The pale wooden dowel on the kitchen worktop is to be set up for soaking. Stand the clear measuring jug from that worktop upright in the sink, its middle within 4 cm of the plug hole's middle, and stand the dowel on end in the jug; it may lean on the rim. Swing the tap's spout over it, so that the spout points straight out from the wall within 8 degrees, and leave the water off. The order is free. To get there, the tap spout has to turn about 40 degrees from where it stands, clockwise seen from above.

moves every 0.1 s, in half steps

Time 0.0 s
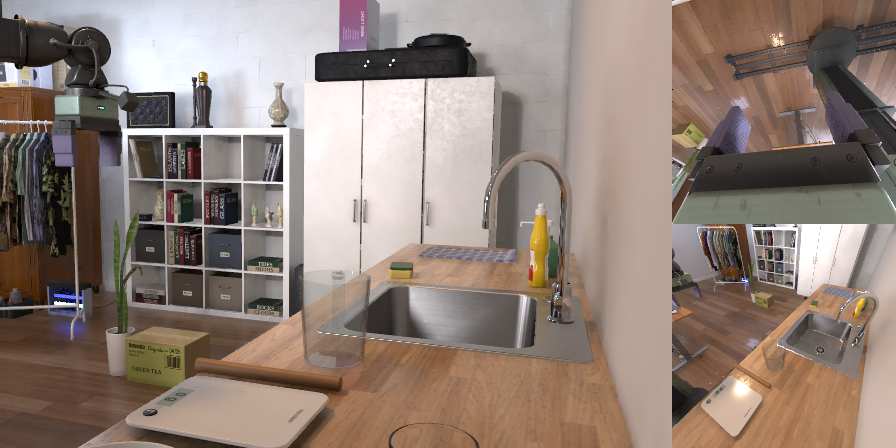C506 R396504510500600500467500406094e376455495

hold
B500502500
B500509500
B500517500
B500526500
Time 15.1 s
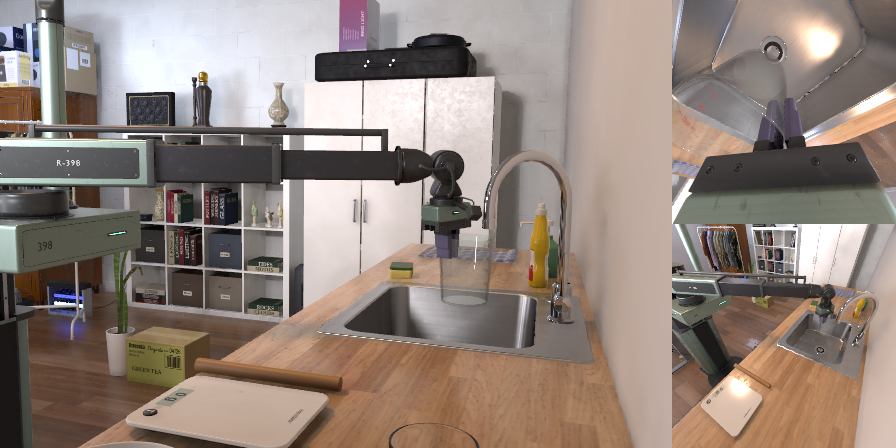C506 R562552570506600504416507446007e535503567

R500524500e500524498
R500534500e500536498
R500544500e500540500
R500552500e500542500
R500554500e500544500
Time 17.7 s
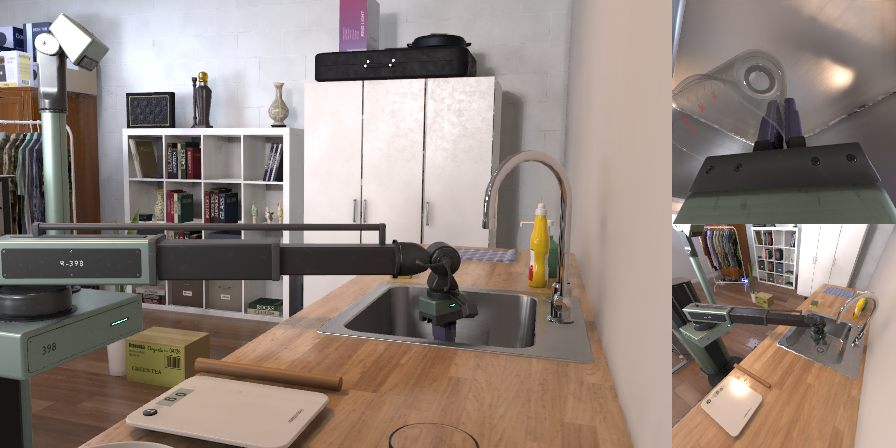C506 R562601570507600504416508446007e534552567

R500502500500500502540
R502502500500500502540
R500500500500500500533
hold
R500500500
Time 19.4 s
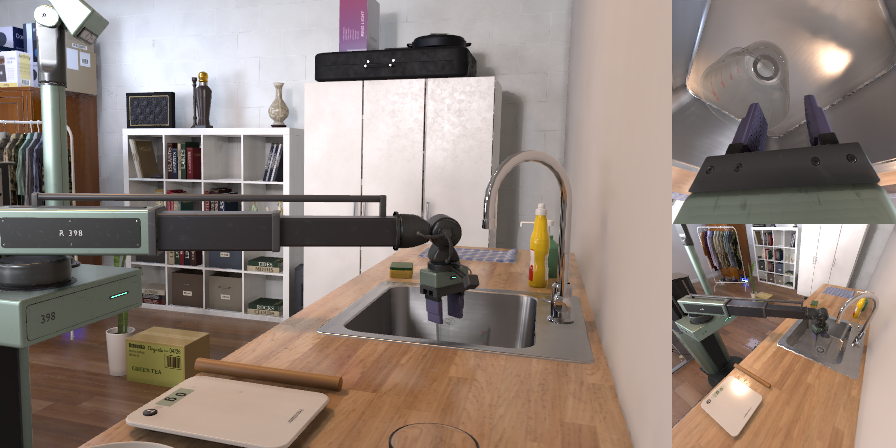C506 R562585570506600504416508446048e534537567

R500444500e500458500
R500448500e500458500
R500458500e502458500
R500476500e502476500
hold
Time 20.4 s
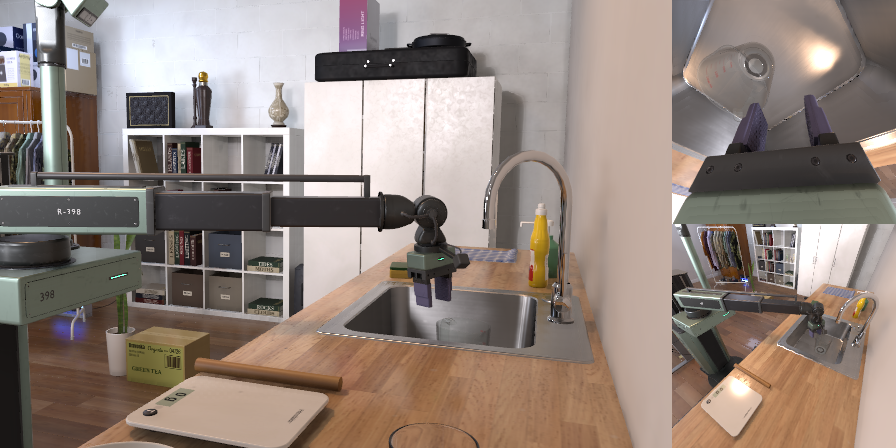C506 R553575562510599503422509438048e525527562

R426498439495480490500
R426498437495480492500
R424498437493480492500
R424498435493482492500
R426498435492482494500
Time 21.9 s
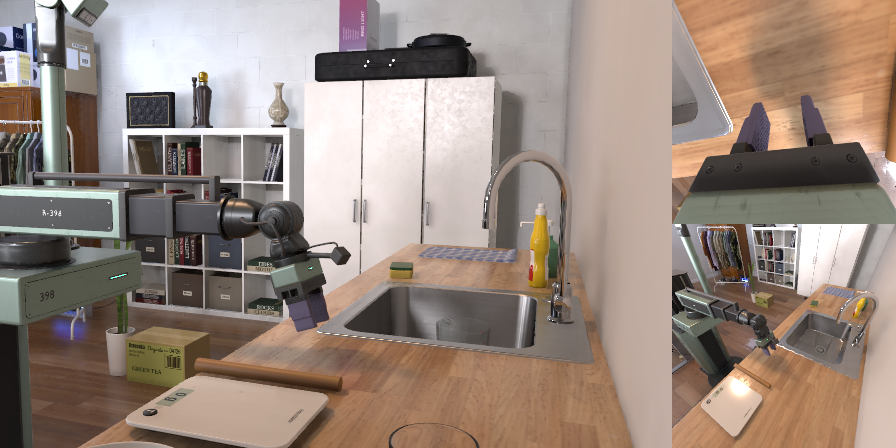C506 R490573507531594486461499408041e454527523

R426496435486492497500
R428496433486492499500
R426494433486494501500
R426494431486496501500
R428494435486496501500
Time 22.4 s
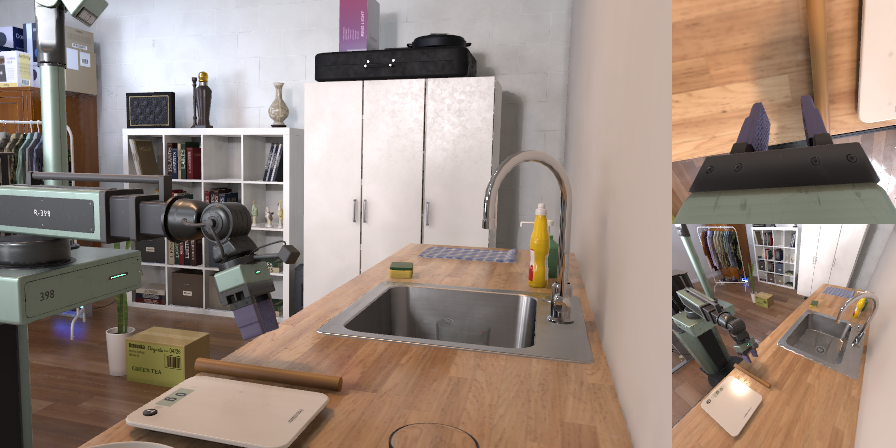C506 R470571489533591477468488406041e434526512

R437496444488496501500
R451498455490498501500
R464498468
R475498478496500500500
R487498487496500500500
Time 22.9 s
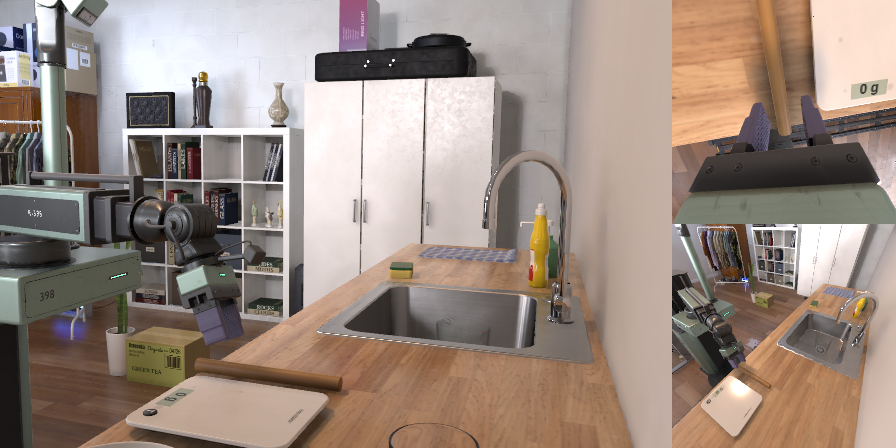C506 R459570479534590472470482406041e422526507

hold
hold
R500502500
hold
hold
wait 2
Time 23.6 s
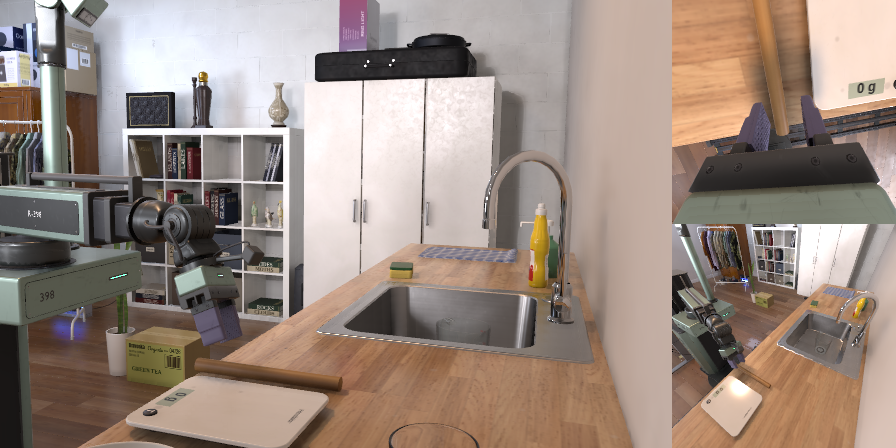C506 R459570479533590471469481407041e422527507

R502500504500502502500
R501500508500504502500
R501498508500504500500
hold
R500500500
hold
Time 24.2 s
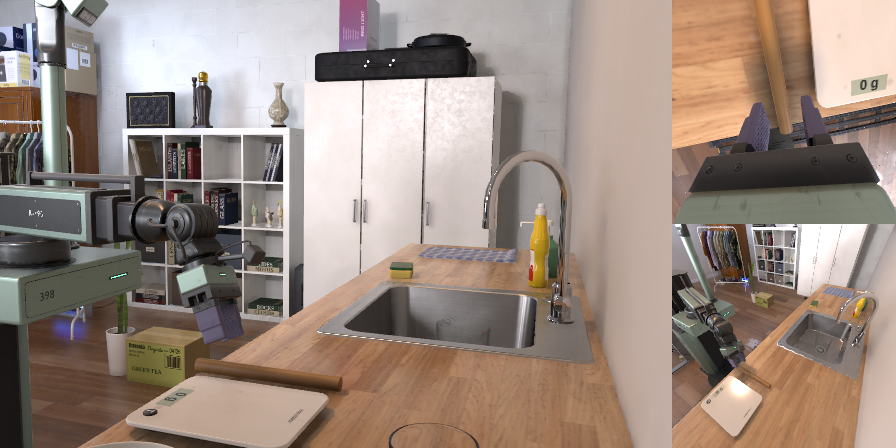C506 R459570480532590470467481407041e422527508

R500502500
R500512500e500512500
R500526500e500526500
R500540500e502536500
R500544500e502542500
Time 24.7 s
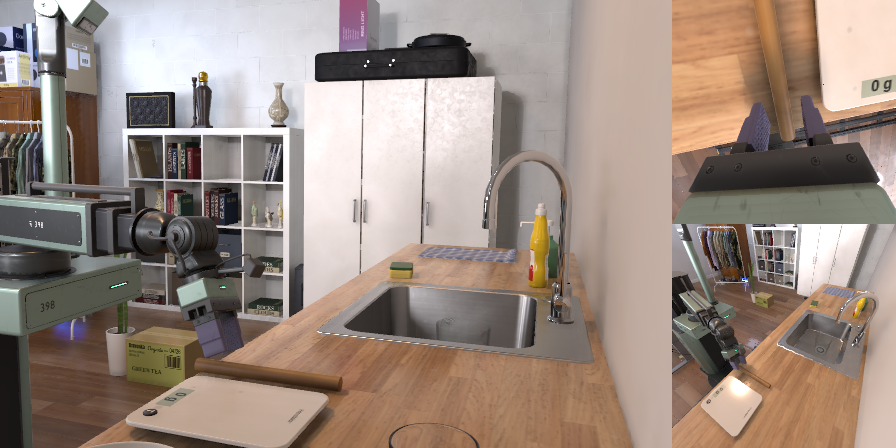C506 R459577480532590470467481407041e422532508

R500538500e500540500
R500524500e500524500
hold
hold
hold
hold
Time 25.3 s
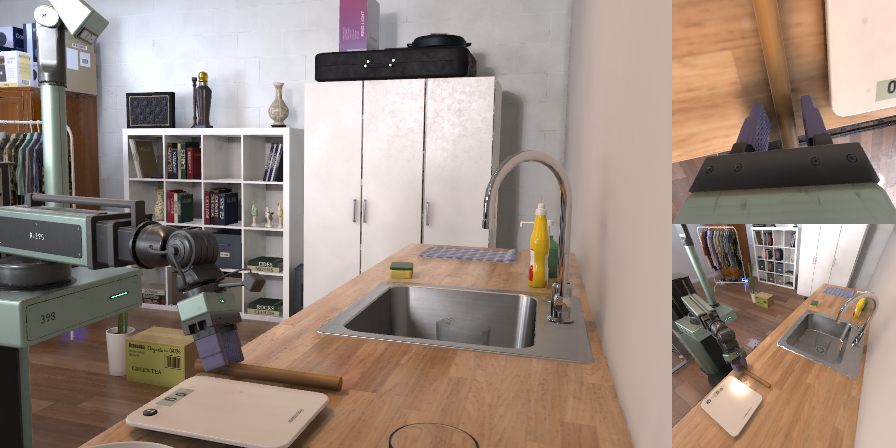C506 R459581480532590470467481407041e422537508

R498500502
R494500504500500500460
R492498503
R492500503
R496500502
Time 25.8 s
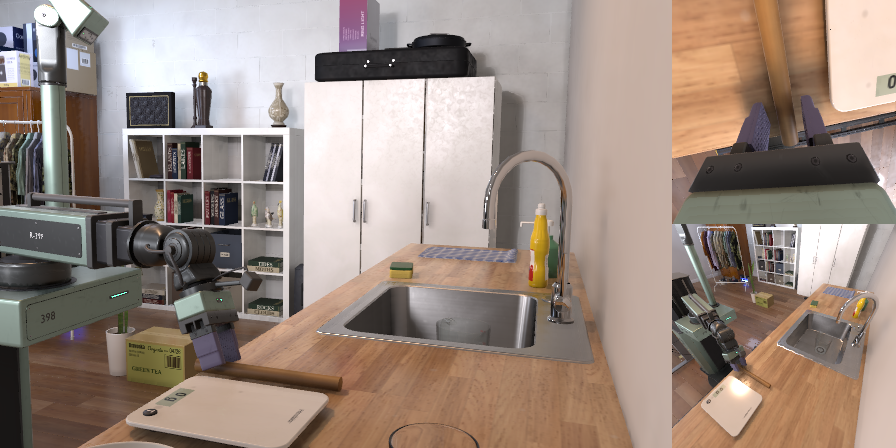C506 R457581481532590470467481407040e421537509

hold
hold
hold
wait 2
R500496500
R500486500e500486500
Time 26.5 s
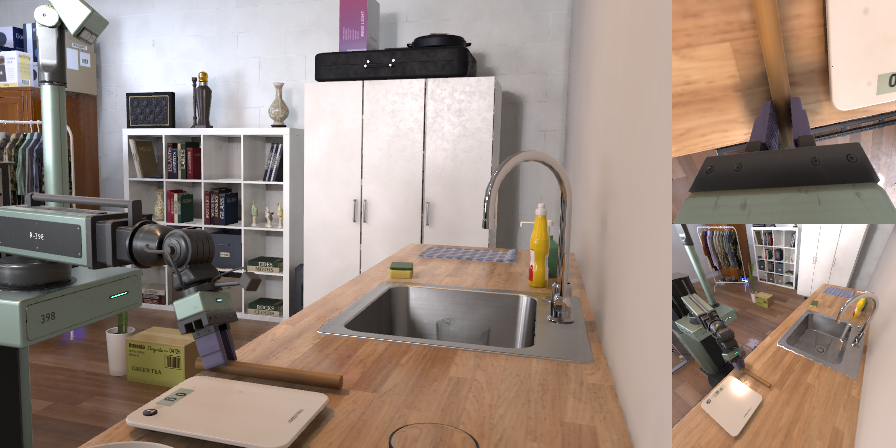C506 R457581481532590470467481407020e420537509

R500474500e500474500
R500462500e498464500
R500450500e496458502
R500442500e494456506
R500442500e496458504
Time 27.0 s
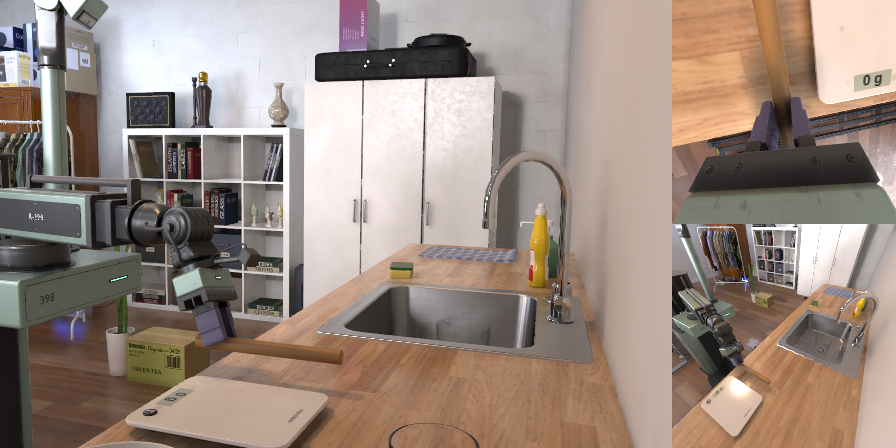C506 R457570481533589469467480408020e420527509

R500446500e498458502
R500446500502498502500e498458500
R500446500e498458502
R500446500e500458502
R500448500e500458500
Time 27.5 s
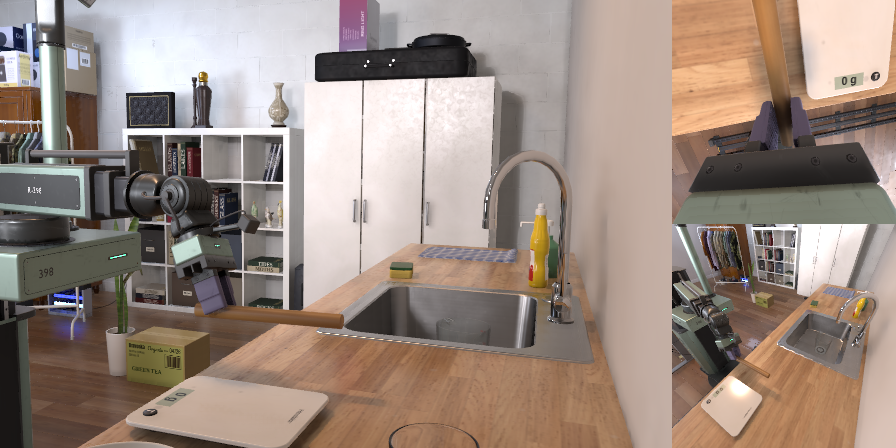C506 R457558481534589469468480407020e420514509

R500448500e500458500
R500446500e500458500
R500450500e502458500
R500460500e506458496
R500476500e504472496
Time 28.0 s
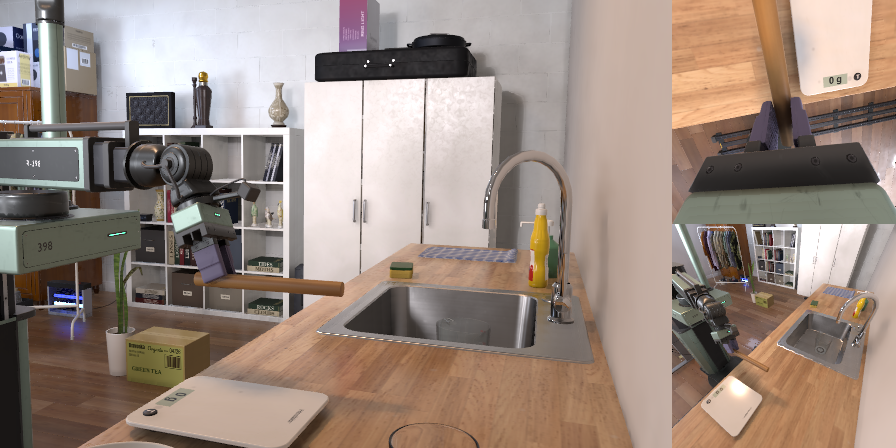C506 R457546481533589470468480407020e420502509

R500492500
hold
hold
hold
R521498515504506496500
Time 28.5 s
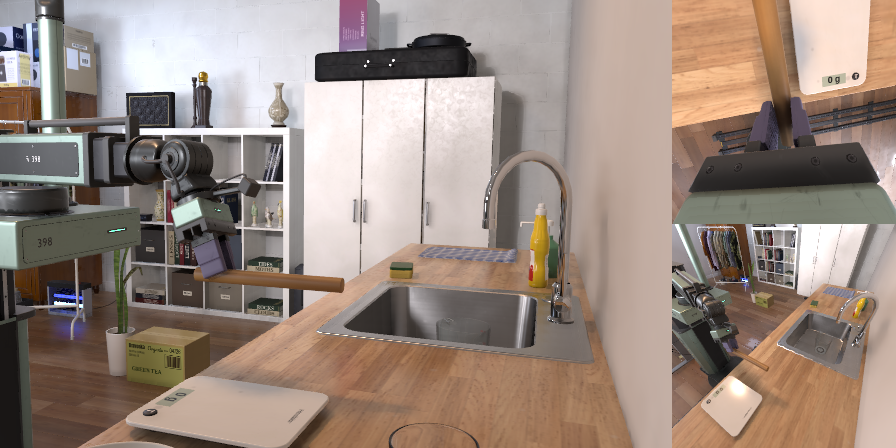C506 R458545481533590470467481407020e420501509

R546498531511512491500
R567500546517516487500
R580500557523520483500
R584500564525520484500
R582500563525522484500
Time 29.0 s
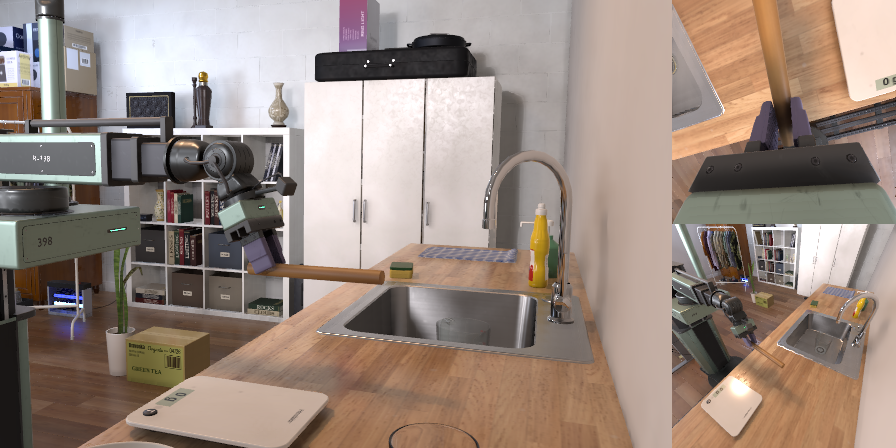C506 R478545496539590480450503414020e434501515

R580498563527522486500
R580498561527522488500
R578498561527524488500
R576498561527524490500
R572496561527522492500
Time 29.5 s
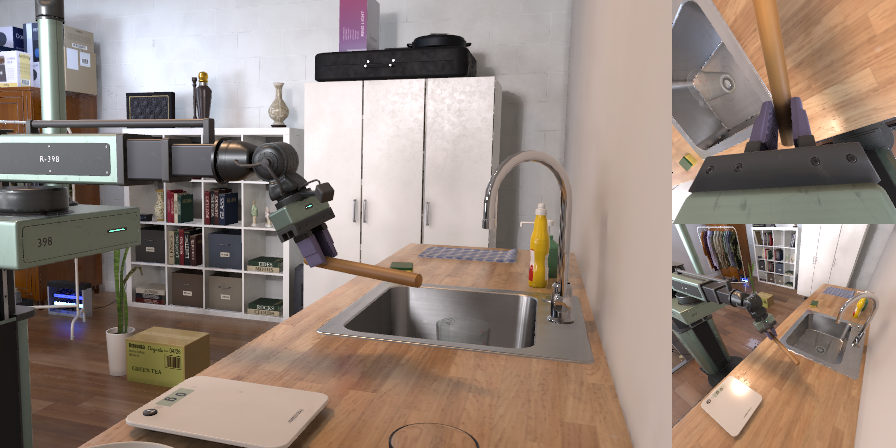C506 R499544513545589493433528431020e451501523

R572496559527524492500
R571496557528524494500
R569496556528524494500
R569496557526524496500
R567496556526524498500
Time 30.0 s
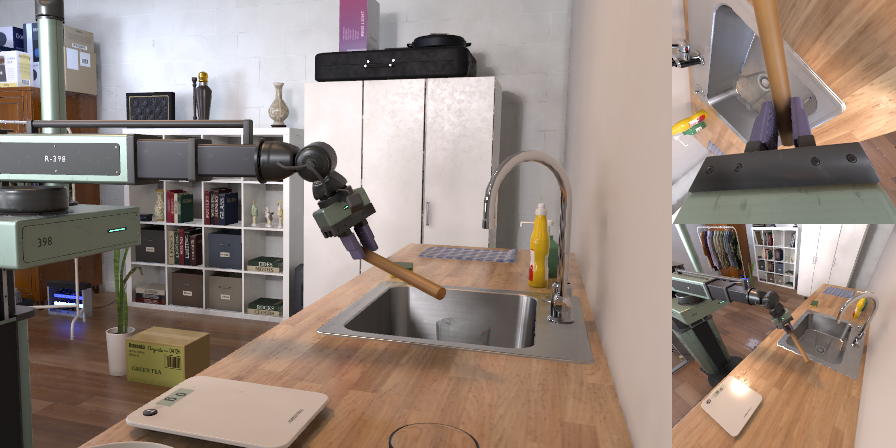C506 R518544529548587504421545458020e468501531

R565496554528524498500
R565496554528524498500
R565496552526524500500
R563496552526524502500
R561494552528524502500
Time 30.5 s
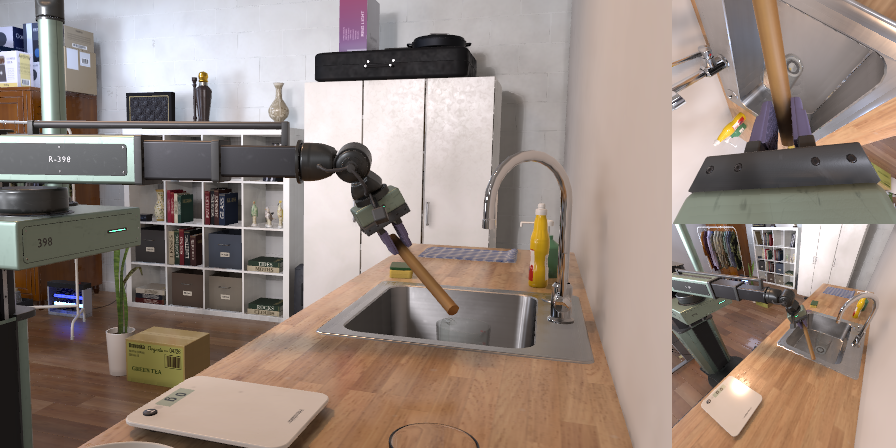C506 R536543544550585515415551491020e485501539

R561494552528524504500
R559494550526524504500
R559494550526524504500
R559494552526524506500
R557494550526524508500
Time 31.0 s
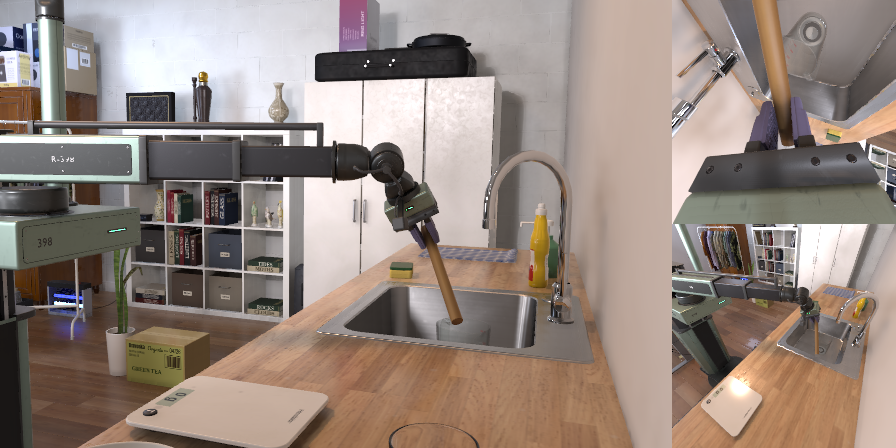C506 R552542558550583525414544525020e501501547

R557494548526524508500
R557494548526524508500
R555494548526524508500
R555494548526524508500
R555494546523524510500
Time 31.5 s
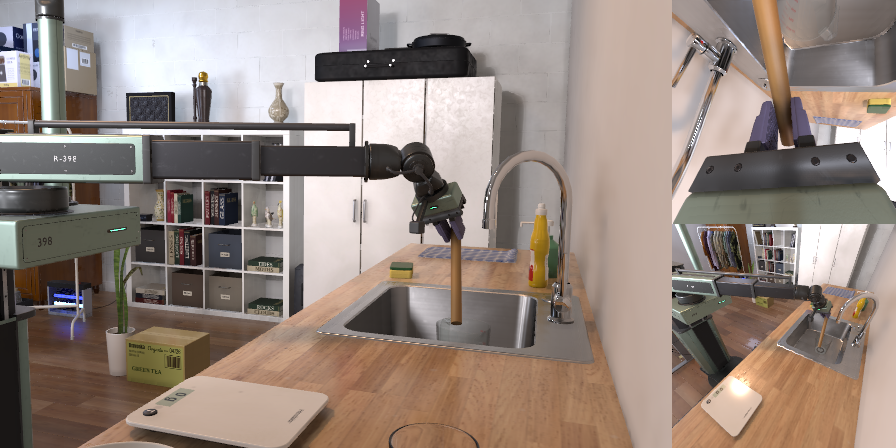C506 R568540572550580533420527554020e517501555

R555496546523524510500
R555494548525522510500
R553494545525522510500
R546496535519520509500
R534496528516514507500
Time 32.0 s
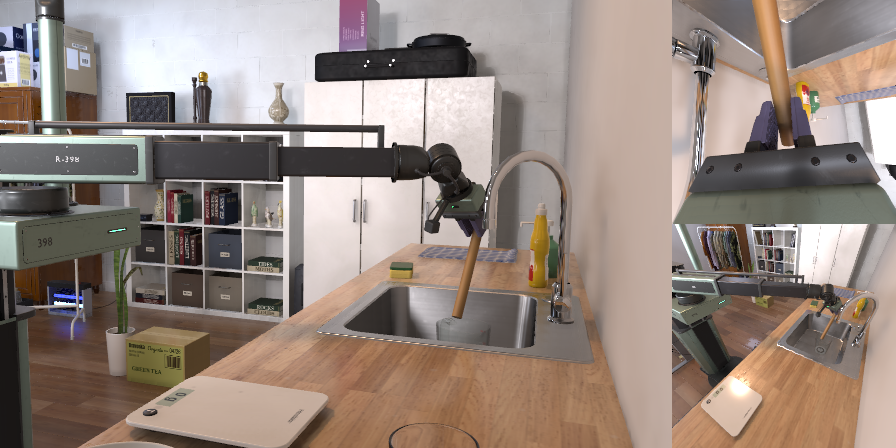C506 R582539584549577540432506573020e532501563

R525494522512510505500
R517496515508508505500
R510498507
hold
hold
R498500500
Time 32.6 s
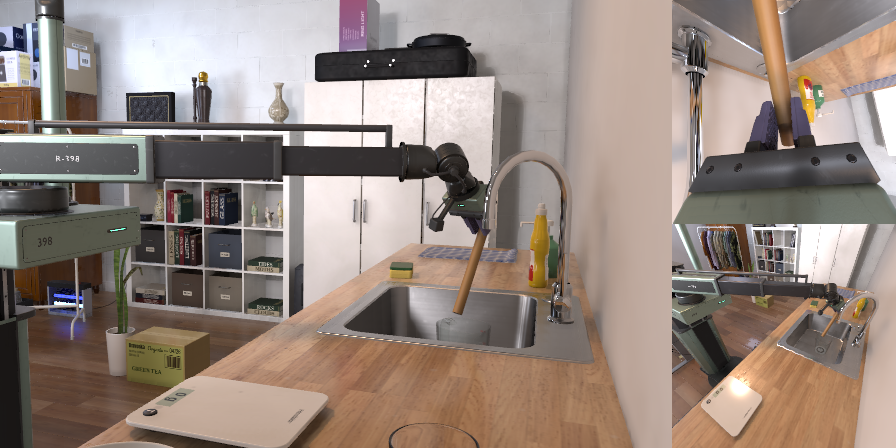C506 R585538586549577542435500576020e536501565

hold
hold
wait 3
R500504498
R500512498e500512498
R500524500e500524498
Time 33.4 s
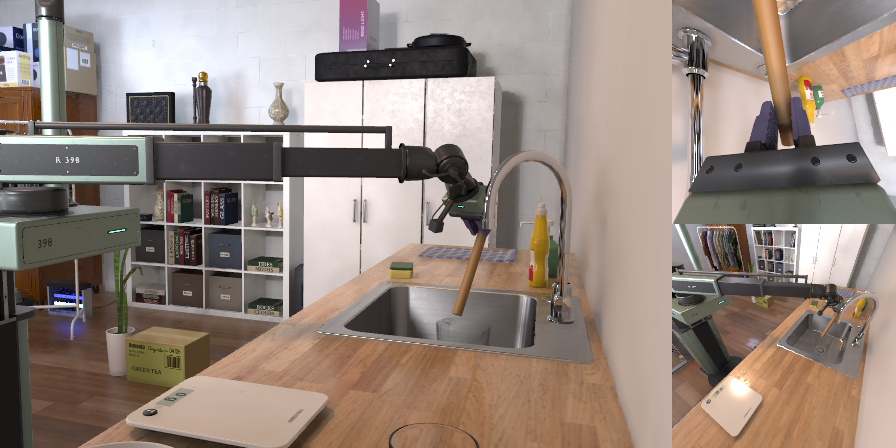C506 R585539586549577541435500576020e536502565

R500536500e500536500
R500546500e502542500
R500554500e504544502
R500556500502500500500e506542504
R500552500e502542502
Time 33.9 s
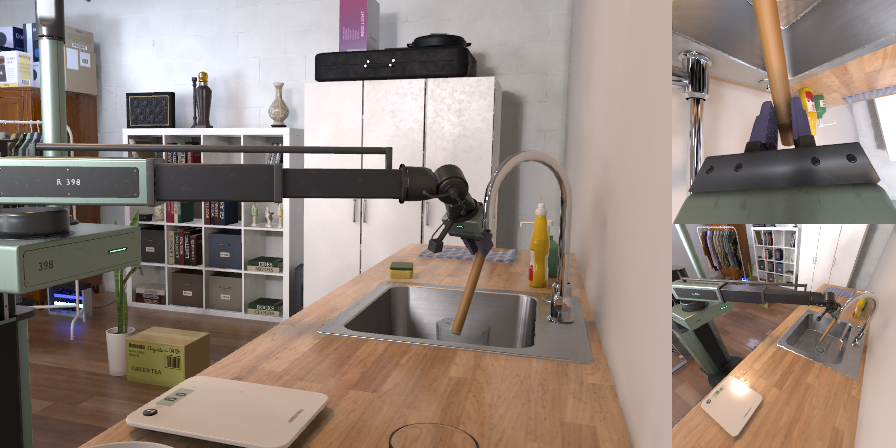C506 R585551586548578541435500576020e537513565

R500552500e500542502
R500552500e500542502
R500552500e500542502
R500550500e500542500
R498550500e500542500
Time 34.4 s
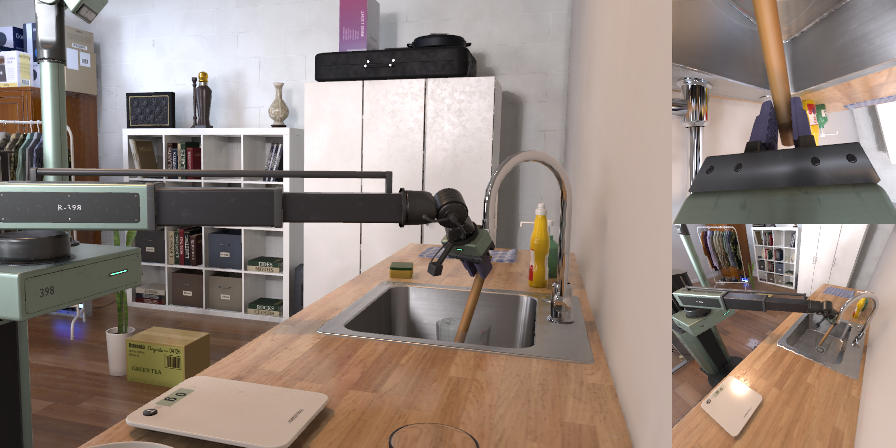C506 R585564586548578541435500576020e537526565

R498552500e500542502
R500552500e502542502
R500550500e502542500
R500548500e500542500
R500538498e496542498
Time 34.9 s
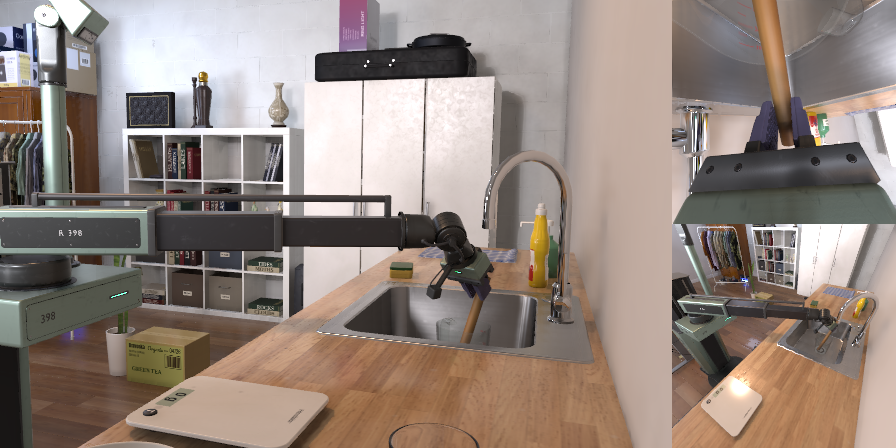C506 R585576586548577541435500576020e537538565

R500526498e496528498
R500510500
hold
hold
hold
R500500500500500500537
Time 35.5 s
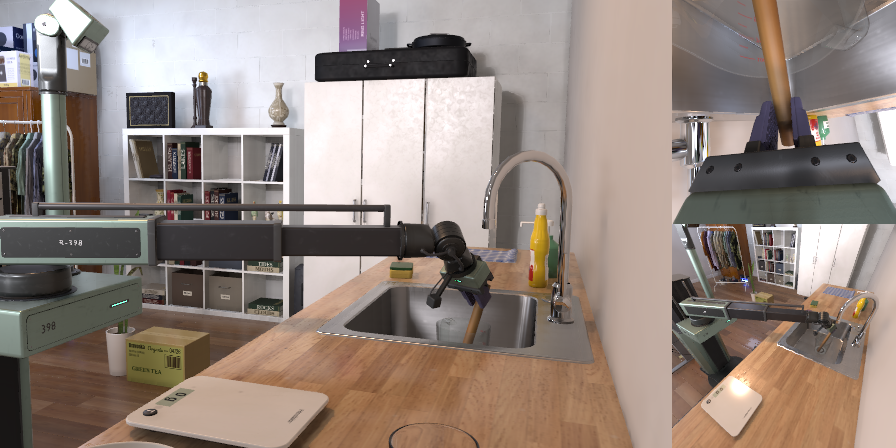C506 R585579586549577542435500576020e536542565

hold
hold
hold
hold
hold
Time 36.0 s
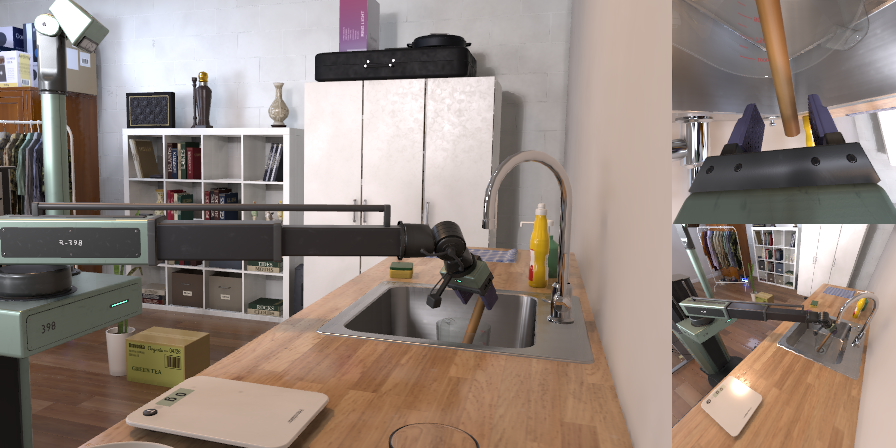C506 R585579586549577542435500576057e536542565

hold
hold
R500496500
R500486500e500486500
R500472500e500472500
R500458500e498462500
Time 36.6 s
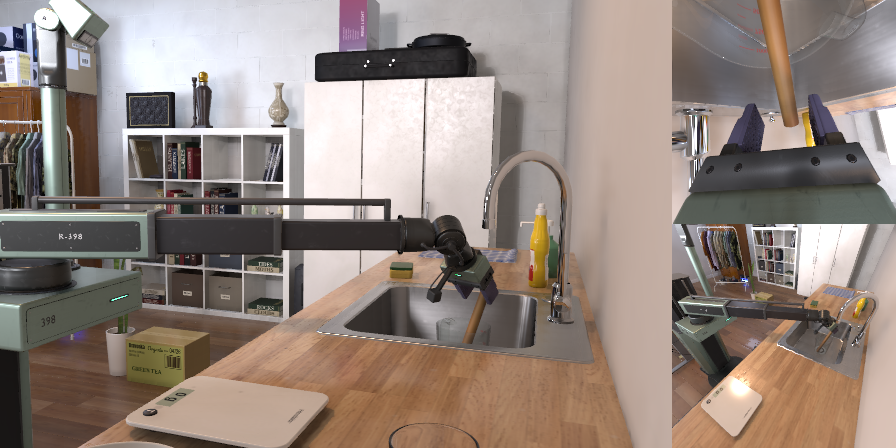C506 R585575586549576542435500576057e536539565

R500448500e496456498
R500444500e494456498
R500448500e496458498
R500448500e498458500
R500450500e498458500
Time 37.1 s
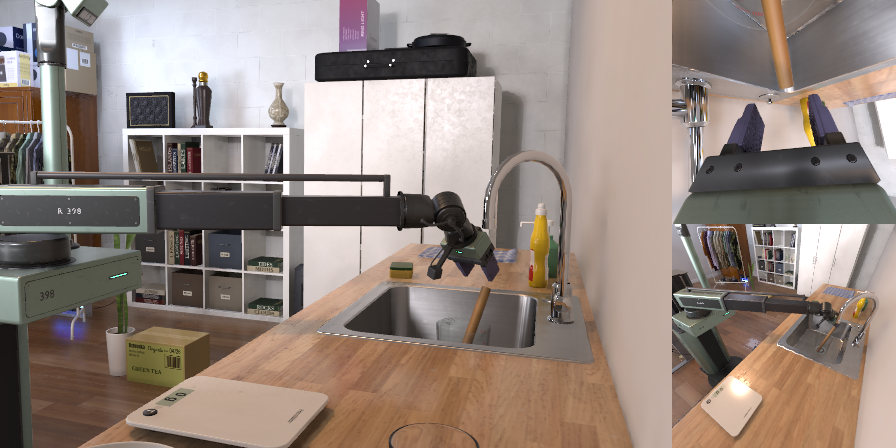C506 R585562586550575543435500576057e536526564

R500448500e498458500
R500448500e498458500
R500450500e498458500
R500460500e502458502
R500474500e504470504
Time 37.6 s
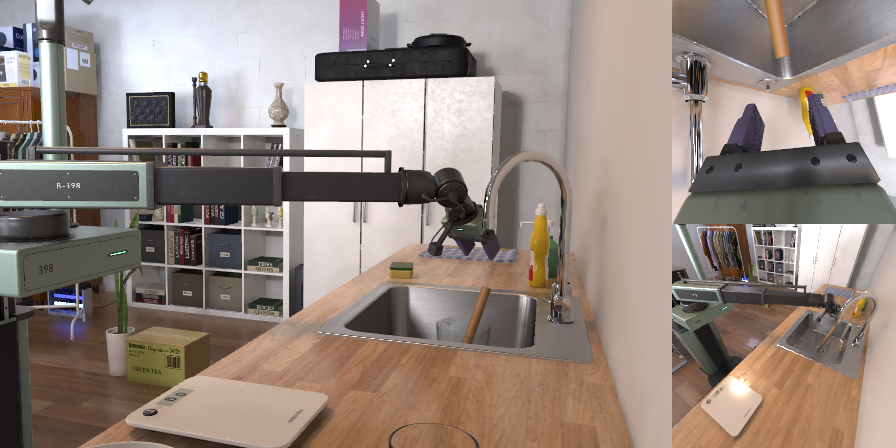C506 R585550586549576542435500576057e536514564

hold
hold
R485494489504502494510
R465482478509506487500
R448470465515508481500
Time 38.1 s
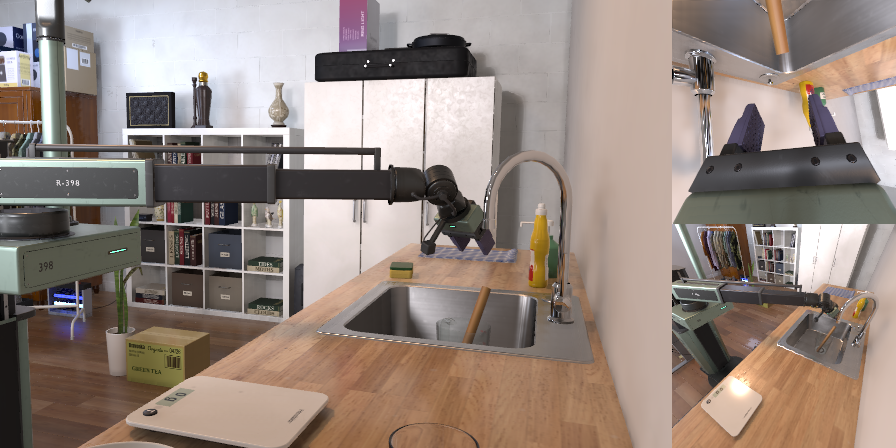C506 R580547583555571544437500578057e531513562

R441462454518510475500
R435458444518514473500
R436458440518516475500
R440460434516518475500
R449460427514518477500
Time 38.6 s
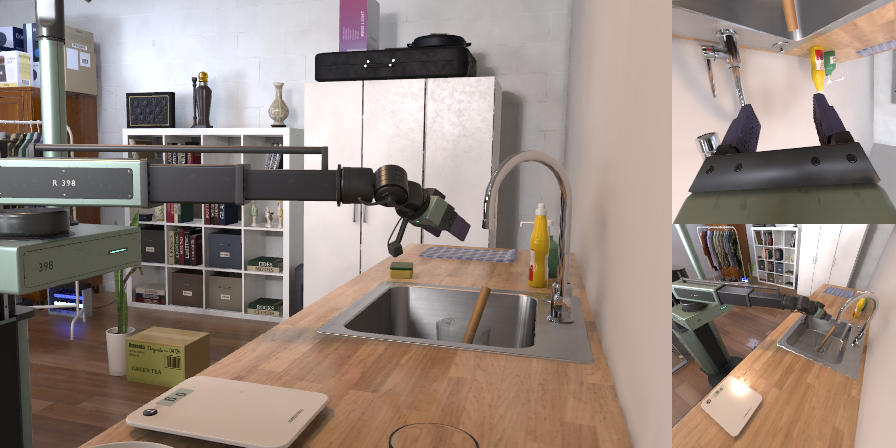C506 R563536566576549544449501586067e504513548

R463462415511520479500
R486466411511522481500
R523474417509518487500
R557484429505514490500
R573492461
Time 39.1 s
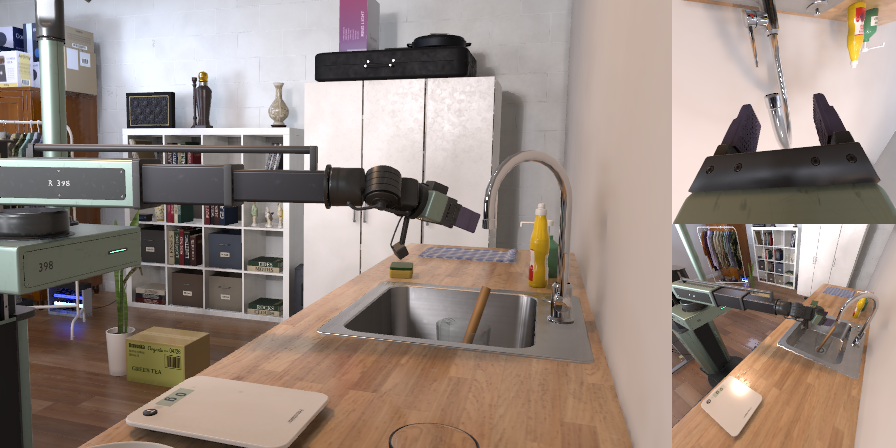C506 R568530545587535534464500593067e499513533

R569496490500504498500
R558498508
R543498513500502498460
R531498512500502498460
R522500507500500500460
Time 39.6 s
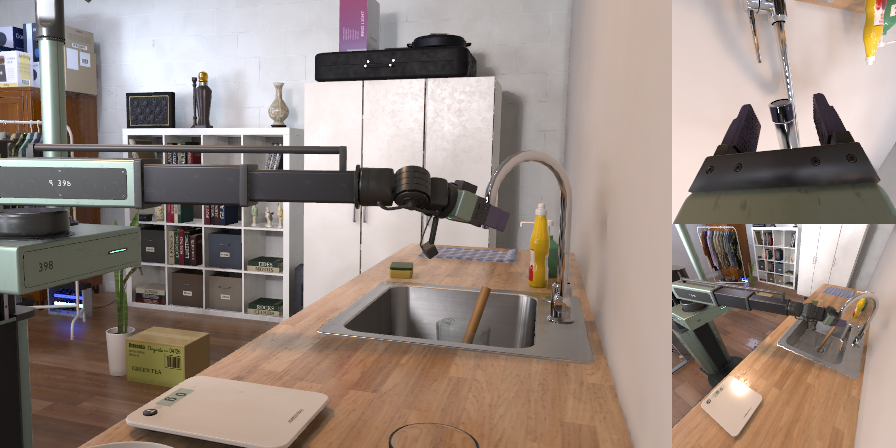C506 R581529547588534533465500594065e513513534

R510500505
R502500502500500500465
hold
hold
hold
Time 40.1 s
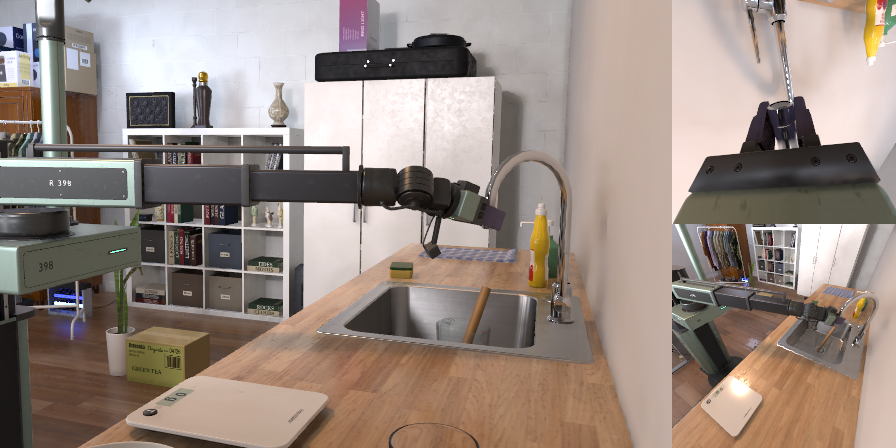C506 R582529547588534533465500594023e514513534

hold
hold
hold
R497500512
R492500524500502500500
R489500539500506500500
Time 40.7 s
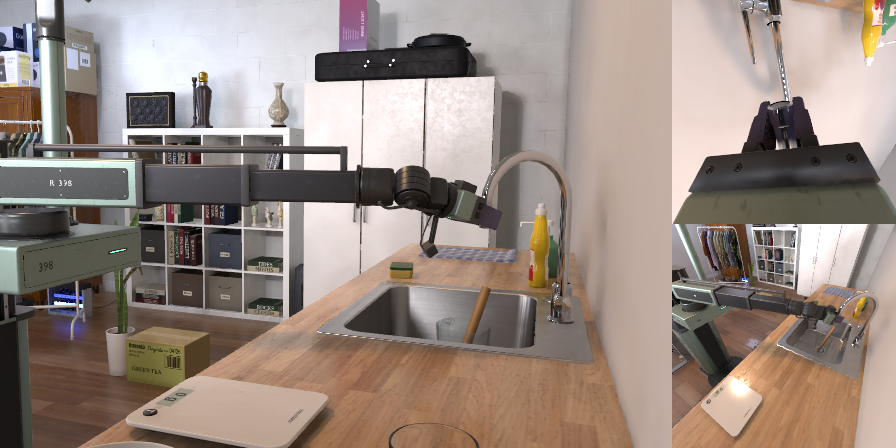C506 R581529551588534532466500594024e513513537

R489500547500506500500
R491500554500506500500
R495500554500506500500
R499500554500506500500
R503500554500508500500
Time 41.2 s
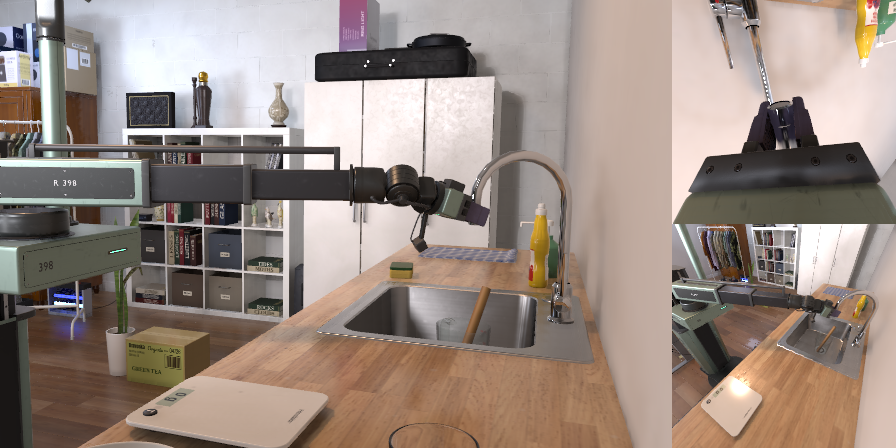C506 R579529565590534526472500596023e510513551

R506500557500508500500
R509500553500506500500
R509500545500504500500
R508500535500504500500
R506500524
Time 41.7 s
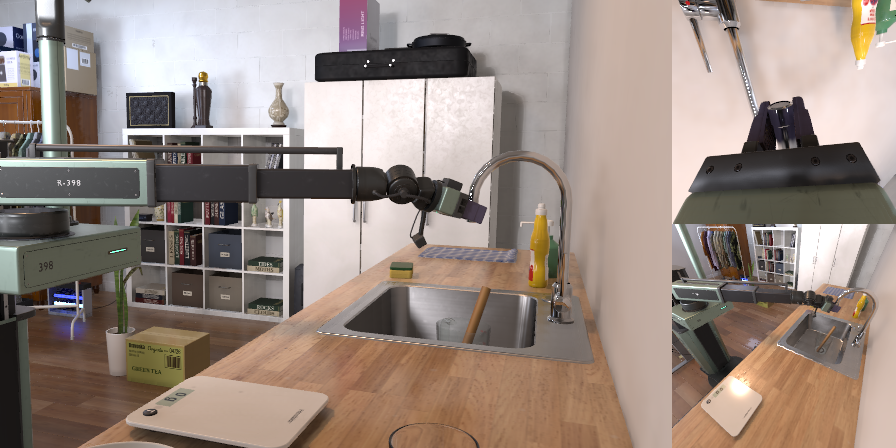C506 R581529578592534521477500597023e511513565

R505500514500502500540
R503500508500502500540
R502500504500500500540
R500500502500500500540
R500500500500500500534
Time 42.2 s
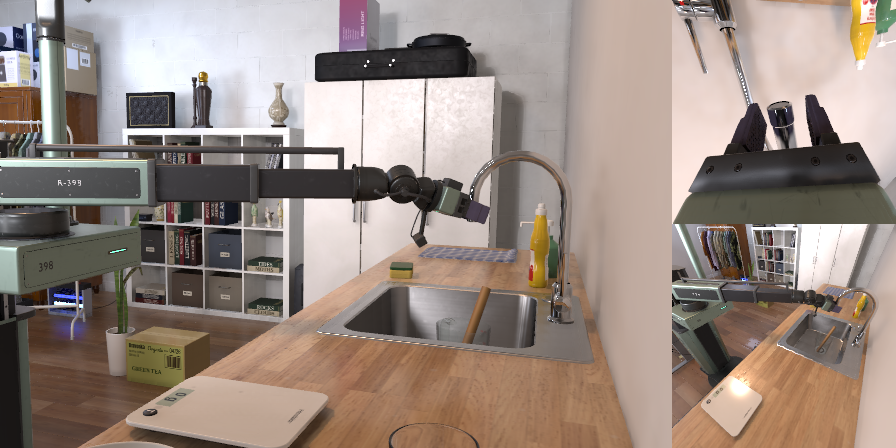C506 R582529579592534521478500598058e512513567

hold
hold
hold
hold
hold
R476500494500500500524
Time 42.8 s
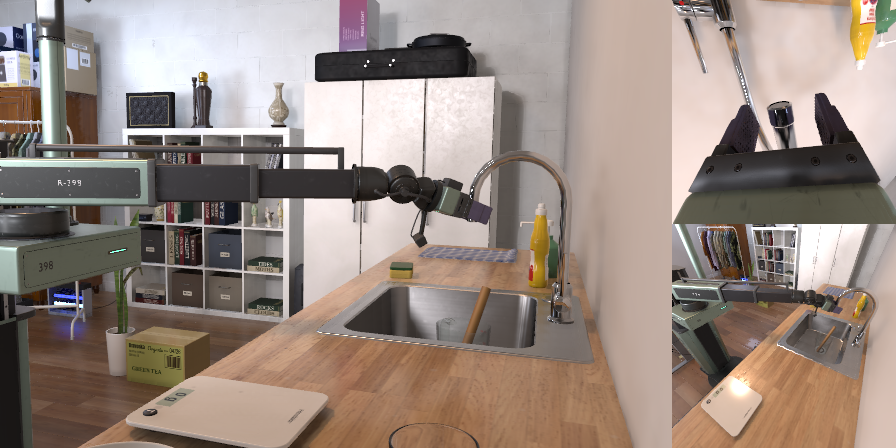C506 R581529579592534521478500598077e512513567

R451500489
R425500483
R411500480
R405500480
R407500480
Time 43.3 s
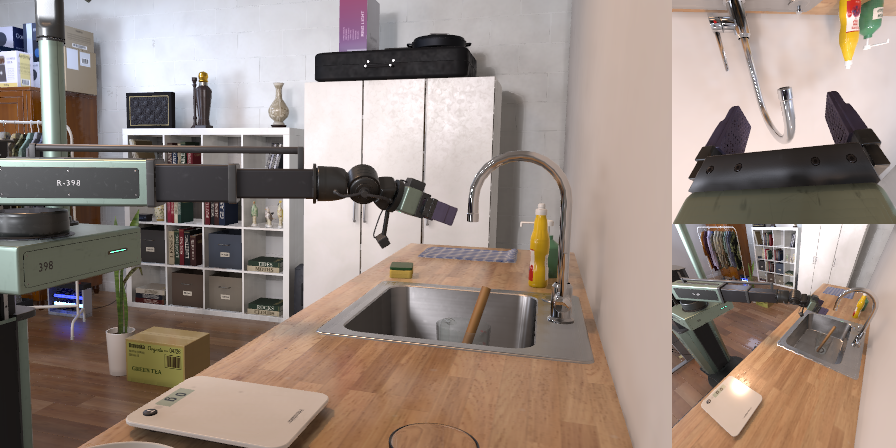C506 R558529574592534521478500598094e491513563

R425502483
R447502487
R474502492
hold
hold
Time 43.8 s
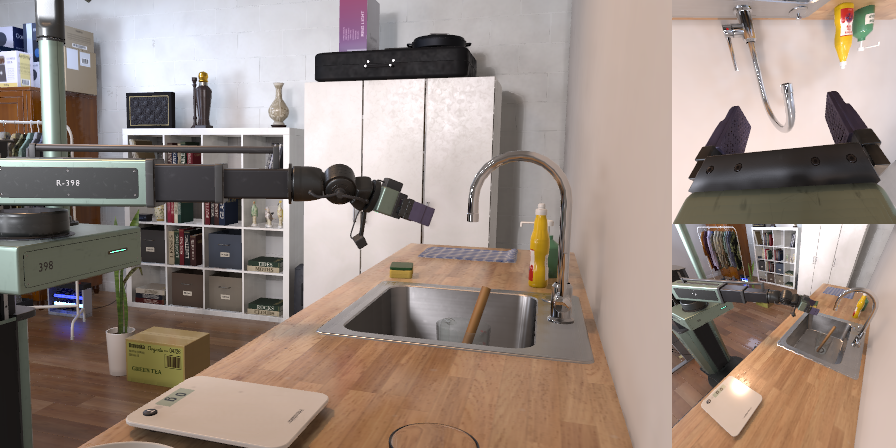C506 R549529572592534521478500598094e479513561

R500500502
hold
hold
hold
hold
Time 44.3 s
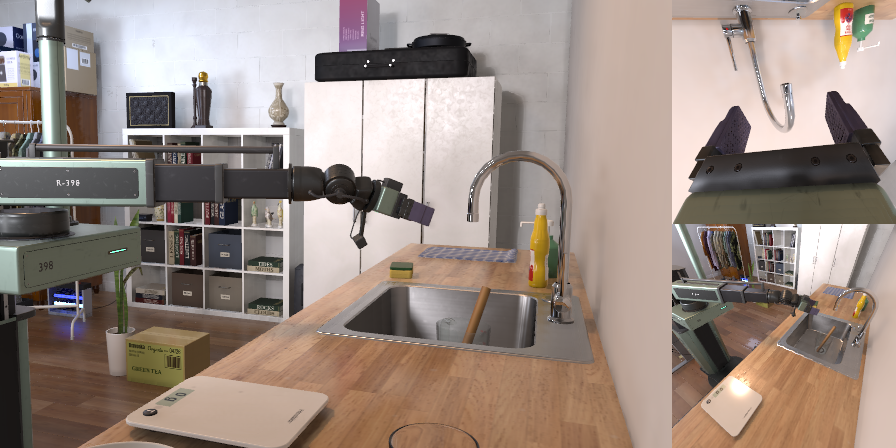C506 R548529572592534521478500598094e479513561

hold
hold
hold
hold
